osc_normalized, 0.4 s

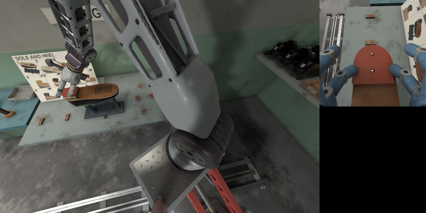R 833 305 242, 30 64 -71, 91 -42 0, 97, tips 18 -56 147, 18 56 147, -18 35 147, -18 -35 147. Base. Camera 241 148 644, 45 -33 -83, -60 -80 0

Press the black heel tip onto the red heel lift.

[0.000, 0.000, 0.000, 0.000, 0.000, 0.000, -0.80, 0.000, -0.028, 0.000, 0.000, 0.023, 0.000, 0.000, 0.163, -0.006, 0.000, -0.162, -0.006, 0.000, 0.000, 0.000]
